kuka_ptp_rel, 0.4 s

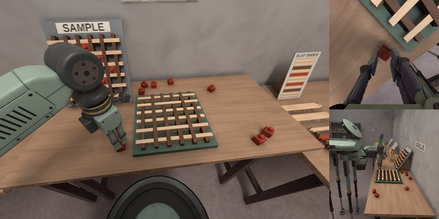R joints -101 104 54 137 53 102 1, 456 118 62, 0 0 -100, -71 -70 0, 27. Torso joints 506. Base. Head -7 47. Camera 235 -10 415, 68 -8 -73, -12 -99 0

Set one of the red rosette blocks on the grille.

PTP_REL {A1 -0.14, A2 -0.93, A3 1.61, A4 1.40, A5 1.63, A6 -0.93, A7 -0.26}
